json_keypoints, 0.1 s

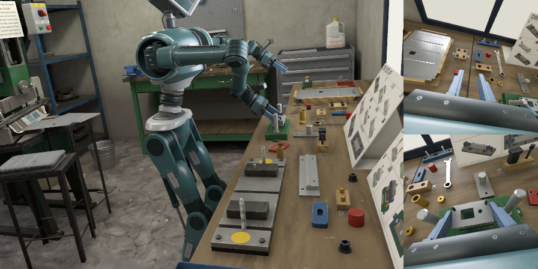R 467 11 67, 79 1 -62, 2 -100 0, 84. L 470 327 224, 81 -2 -58, -3 -100 0, 32. Base. Camera 665 -1473 502, -34 89 -31, 94 32 -12
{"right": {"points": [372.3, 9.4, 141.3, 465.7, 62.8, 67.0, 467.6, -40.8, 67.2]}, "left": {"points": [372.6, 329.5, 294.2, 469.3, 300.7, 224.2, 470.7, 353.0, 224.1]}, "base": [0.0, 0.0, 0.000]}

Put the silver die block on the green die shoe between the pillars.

{"right": {"points": [371.1, 9.5, 142.7, 465.0, 57.7, 68.8, 466.5, -35.9, 69.0]}, "left": {"points": [372.5, 329.4, 294.5, 469.2, 300.5, 224.6, 470.5, 352.8, 224.4]}, "base": [0.0, -0.1, 0.000]}
